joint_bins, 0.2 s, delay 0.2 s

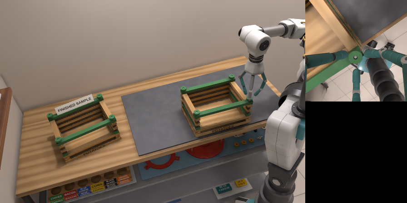R joints 104 72 -80 138 -73 101 76, 287 -229 192, 0 0 -100, -99 15 0, 36, tips 0 -24 199, 22 12 199, -21 13 200. Torso joints 311. Base. Camera -151 800 1144, 55 -50 -66, -74 -67 -11

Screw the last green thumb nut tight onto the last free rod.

126 127 131 128 129 130 52 53 128 128 128 128 128 128 128 128 128 128 128 128 128
